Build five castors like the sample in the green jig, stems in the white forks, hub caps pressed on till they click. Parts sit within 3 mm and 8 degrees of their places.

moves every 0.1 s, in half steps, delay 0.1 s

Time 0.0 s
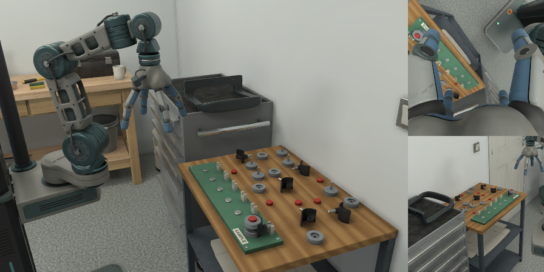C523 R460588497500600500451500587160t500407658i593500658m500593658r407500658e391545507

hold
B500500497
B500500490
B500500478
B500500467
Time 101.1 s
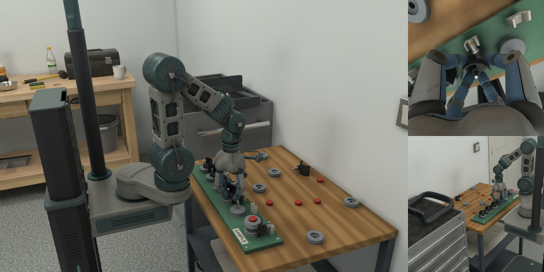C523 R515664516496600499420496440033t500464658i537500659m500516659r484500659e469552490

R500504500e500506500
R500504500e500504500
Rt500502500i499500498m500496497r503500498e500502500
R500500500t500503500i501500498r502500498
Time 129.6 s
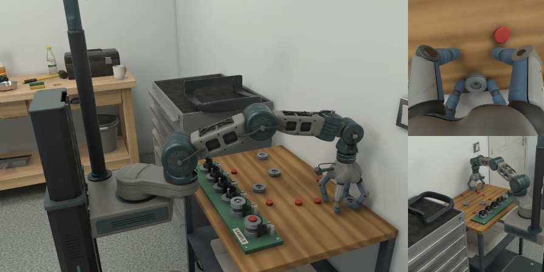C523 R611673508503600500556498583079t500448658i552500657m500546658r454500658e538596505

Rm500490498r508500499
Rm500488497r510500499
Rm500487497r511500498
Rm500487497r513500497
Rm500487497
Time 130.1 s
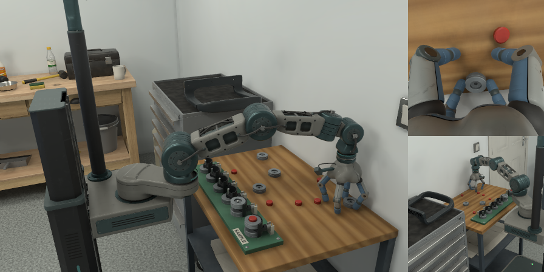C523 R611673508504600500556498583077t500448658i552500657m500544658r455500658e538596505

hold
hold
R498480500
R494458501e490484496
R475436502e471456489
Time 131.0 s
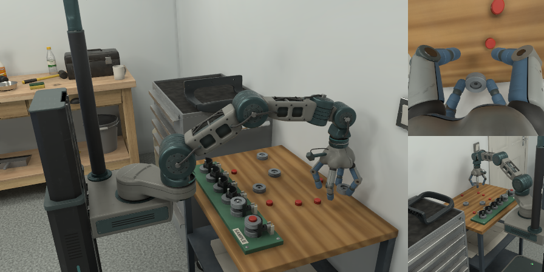C523 R604660508504600500556498583076t500448658i552500657m500544658r456500658e528583502

R385482508500500502500
R385490508
R383494507
R382494505
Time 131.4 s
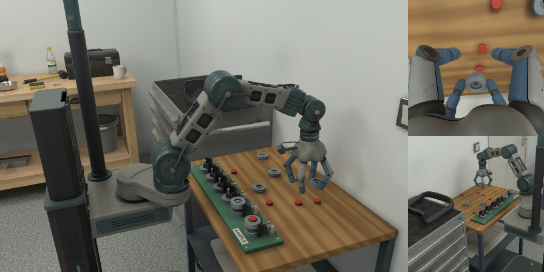C523 R578654510505600499556498583076t500448658i552500657m500544658r456500658e508567497

R384494505
R383496507
R383496507
R383494507500500502500
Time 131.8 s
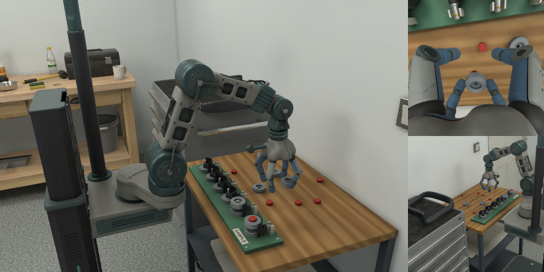C523 R554653511505600499556498583076t500448658i552500657m500544658r456500658e488558492

R384494505
R383496507
R385498508499500504500
R390502506
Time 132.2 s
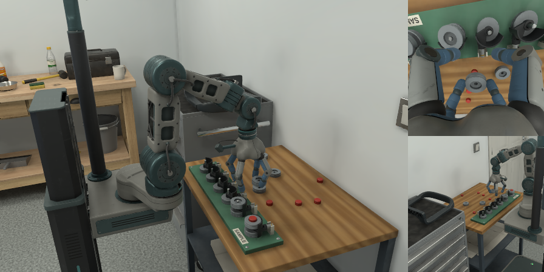C523 R529652513505600499556498583076t500448658i552500657m500544658r456500658e468554486

R400508506
R424516504
R453520502
R477514502
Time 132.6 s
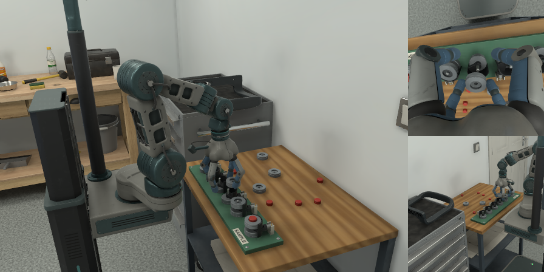C523 R510653514505600499556498583076t500448658i552500657m500544658r456500658e455554477

hold
hold
hold
hold
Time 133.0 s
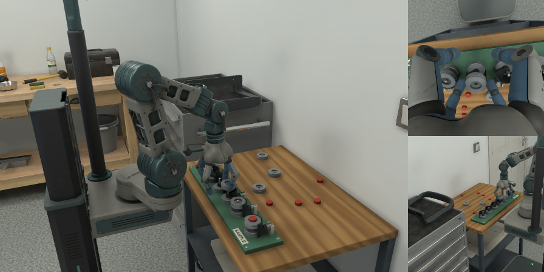C523 R506655514504600499556499583076t500448658i552500657m500544658r456500658e454555476

R500504500500500498500
R500510500501500494500
R500512500
R500510500
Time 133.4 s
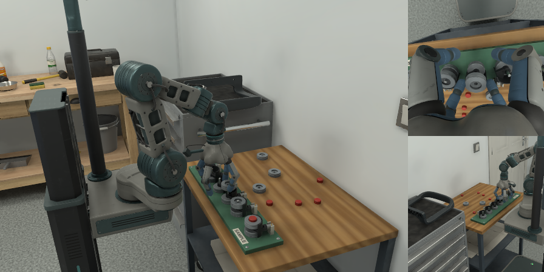C523 R506656514505600499556498583076t500448658i552500657m500544658r456500658e454555476

R500510500
R500512500
R500512500
R500512500
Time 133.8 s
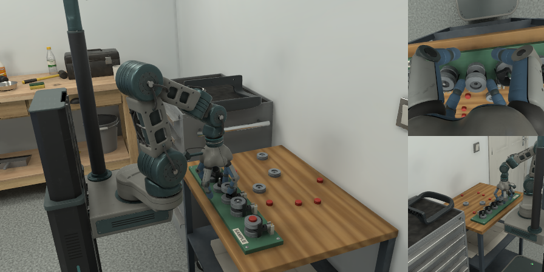C523 R506658514506600499556497583076t500448658i552500657m500544658r456500658e455554476

R500512500
R500510500
R500510500
R500508500
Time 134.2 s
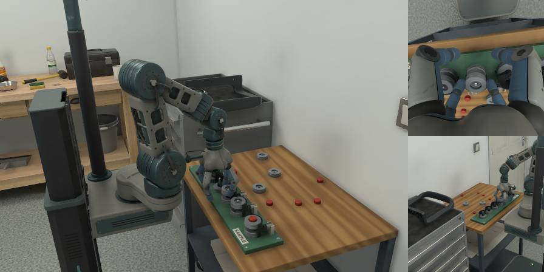C523 R506661514506600499556497583076t500448658i552500657m500544658r456500658e457554478

hold
hold
Rm500509500r491500500
Rm500512500r488500500
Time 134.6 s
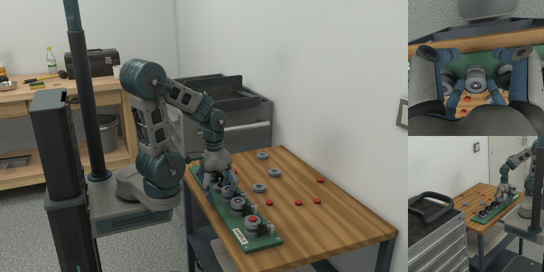C523 R506662514506600499556497583076t500448658i552500657m500544658r456500658e457554478

Rm500512500r488500500
Rm500508500
Rm500500499r500500499
Rm500497500r503500500
Rr504500500
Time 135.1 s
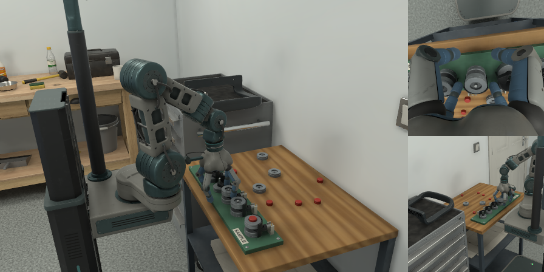C523 R506662514506600499556497583087t500448658i552500657m500554657r446500658e457554478

Rr503500500
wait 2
R502482502
R505464507
R522458524
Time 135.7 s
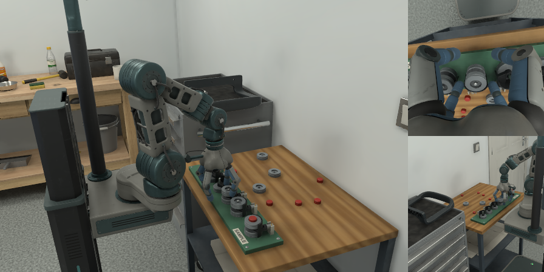C523 R506659514506600499556497583085t500448658i552500657m500552657r448500658e457554478

R543466546500500502500
R566482566
R577494577500500502500
R580504582500500502500e587510575
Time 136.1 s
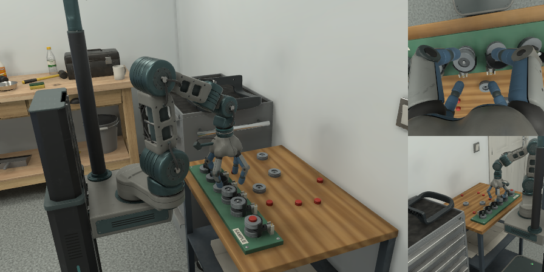C523 R517654525505600499556498583085t500448658i552500657m500552657r448500658e463553483

R580510584502500502500
R578512582502500502500
R582512584502500502500
R582516584
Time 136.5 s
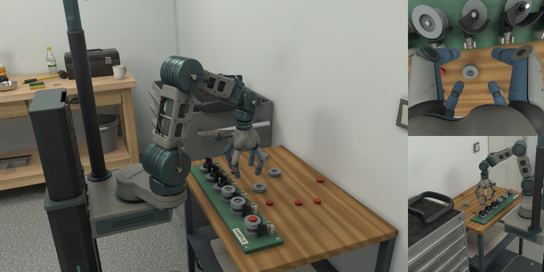C523 R534655542502600499556500583085t500448658i552500657m500552657r448500658e481556499

R580518580502500500500
R577522577
R568528570502500500500
R549530550
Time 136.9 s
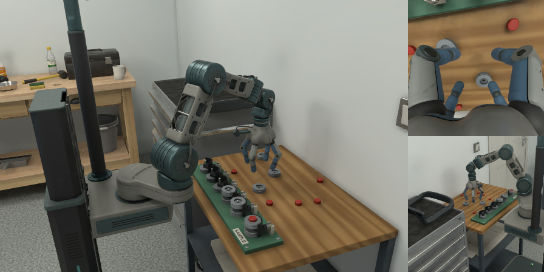C523 R550659559500600499556501583085t500448658i552500657m500552657r448500658e498563515

R529530531
R512518512
hold
hold
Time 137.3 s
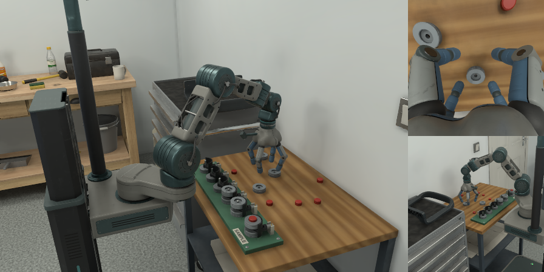C523 R556664565500600500556500583085t500448658i552500657m500552657r448500658e505568523

hold
R500500500
R500506500
R500518500
R500528500
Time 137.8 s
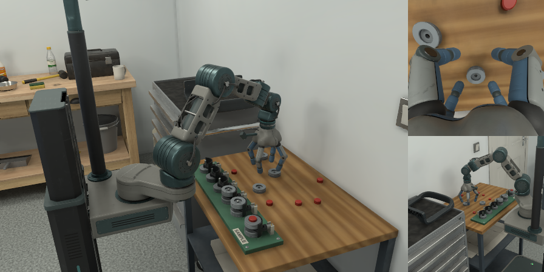C523 R556665565500600500556500583085t500448658i552500657m500552657r448500658e505568523

R500532500
R500530500
R500526500
R500518500
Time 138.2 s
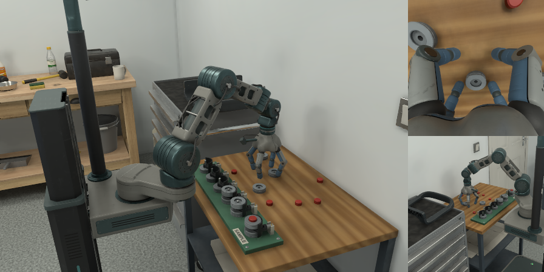C523 R556671565500600500556500583085t500448658i552500657m500552657r448500658e507570524

R500508500500500500500
hold
R500500500
hold
Rm500491500r509500500
hold
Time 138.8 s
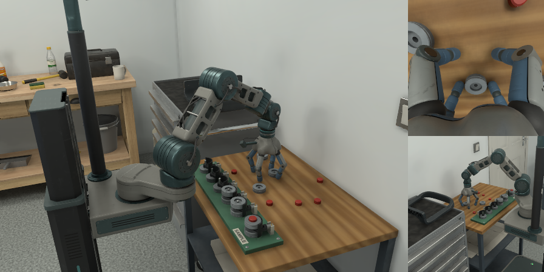C523 R556673565500600500556500583085t500448658i552500657m500552657r448500658e508571525

hold
Rm500496500r504500500
Rm500494499r506500499
Rm500492499r508500499
Rm500490499r510500498
Rm500489498r511500497
Rm500488497r512500497
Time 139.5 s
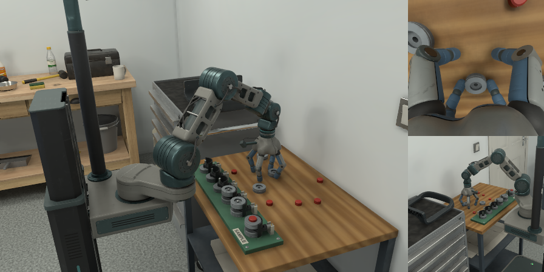C523 R556673565500600500556500583077t500448658i552500657m500545658r455500658e508571525

Rm500487497r513500497
hold
hold
R498480500
R494460497e486490486
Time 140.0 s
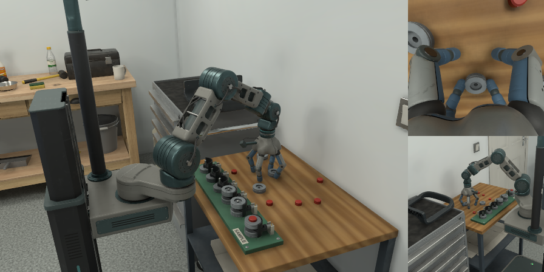C523 R556673565500600500556500583077t500448658i552500657m500544658r456500658e508571525

R482438489e470478471
R463428478
R439436466
R422450455
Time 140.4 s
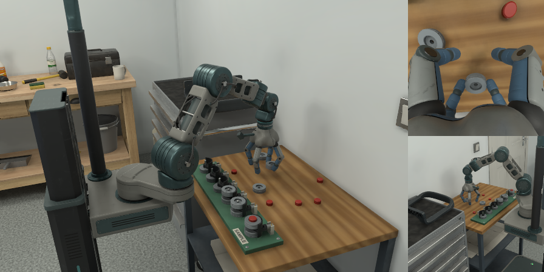C523 R552662562501600500556500583077t500448658i552500657m500544658r456500658e502566519

R411466447
R407478446
R405486446
R403490446
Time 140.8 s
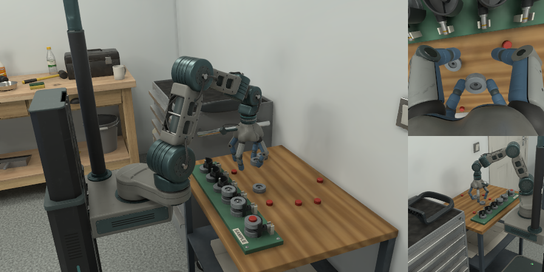C523 R536654554501600500556499583077t500448658i552500657m500544658r456500658e486558506

R404494444
R404496444
R409500449500498502500
R418506454
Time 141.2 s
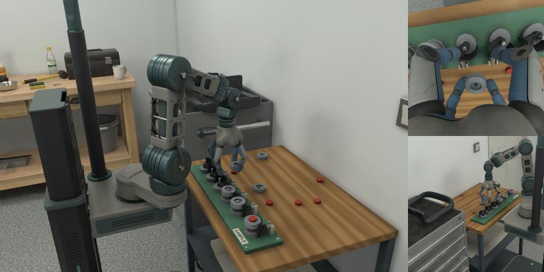C523 R514652541501600500556499583077t500448658i552500657m500544658r456500658e471554492

R439514466
R461518477499500504500
R483512491
R494504497
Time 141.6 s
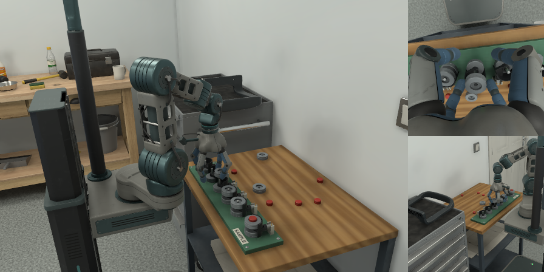C523 R500655533501600501555499583077t500448658i552500657m500544658r456500658e463553482

hold
hold
hold
R500502500
R500506500503500496500
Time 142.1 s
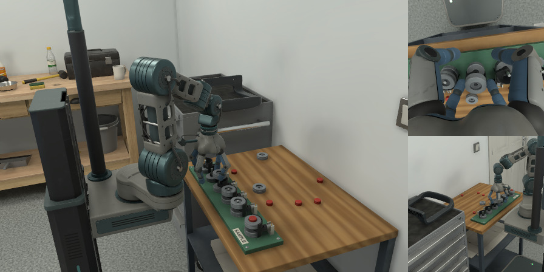C523 R499655533500600500556500583077t500448658i552500657m500544658r456500658e463553482

R500510500
R500512500e493500505
R500512500
R498510498
